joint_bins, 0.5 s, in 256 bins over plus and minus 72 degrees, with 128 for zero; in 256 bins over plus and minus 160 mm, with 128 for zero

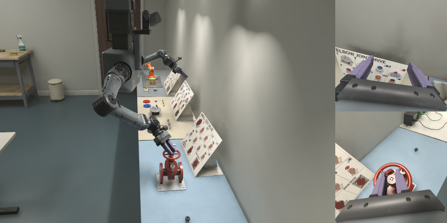R joints 49 84 -101 130 14 -66 -80, 405 -417 1023, 67 -35 -66, -47 -88 0, 26. L joints -44 55 63 133 -68 -34 -72, 393 546 1209, 72 26 -64, 34 -94 0, 94. Torso joints 567. Base. Camera 530 -1661 1856, -11 90 -42, 99 14 3

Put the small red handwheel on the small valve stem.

127 126 126 126 134 128 124 0 128 128 128 128 128 128 128 255 128 128 128 128
